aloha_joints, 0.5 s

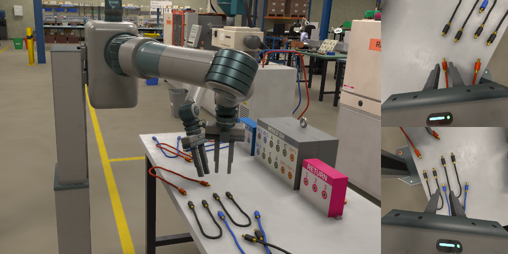R joints 97 68 -125 140 -112 64 9, 384 -308 1032, 5 11 -99, 91 -40 0, 31. L joints 80 10 -127 122 -144 58 -102, 406 -49 908, 20 -28 -94, -82 -58 0, 30. Torso joints 894. Base. Camera -99 -1466 1544, 29 92 -28, 96 -29 3
[1.391, 0.177, -2.218, 2.123, -2.512, 1.019, -1.774, 0.23, 1.696, 1.193, -2.173, 2.445, -1.950, 1.114, 0.153, 0.24, 0.894, 0.000, 0.000, 0.000]

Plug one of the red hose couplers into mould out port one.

[1.267, 0.209, -2.188, 2.032, -2.562, 1.015, -1.873, 0.23, 1.695, 1.194, -2.174, 2.444, -1.951, 1.113, 0.152, 0.24, 0.894, 0.000, 0.000, 0.000]
